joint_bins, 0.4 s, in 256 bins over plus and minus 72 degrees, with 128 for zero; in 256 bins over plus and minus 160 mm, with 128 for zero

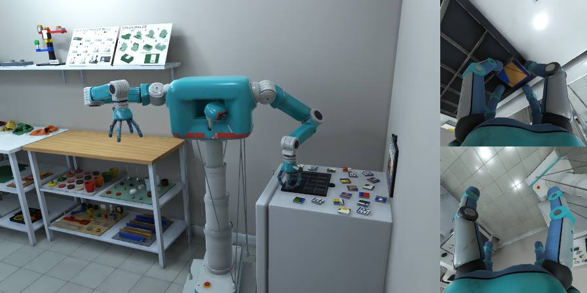R joints 49 84 -30 128 101 -102 -33, 335 -349 334, 0 0 -100, 0 100 0, 126, tips 0 -73 123, 72 0 123, 0 72 123, -72 0 123. L joints -30 54 -11 133 -140 83 17, 167 397 27, 1 0 -100, 97 -23 1, 52, tips 0 32 123, 32 0 123, 0 -33 123, -32 0 123. Torso joints 593. Base. Camera 1764 307 756, -94 -15 -31, -14 99 -4

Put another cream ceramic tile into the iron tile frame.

128 128 128 128 128 128 128 255 128 128 128 128 128 128 128 128 128 128 128 128 133 134 132 125 138 128 121 114 128 128 128 128 128 128 128 128 128 128 128 128 128 128 128 128
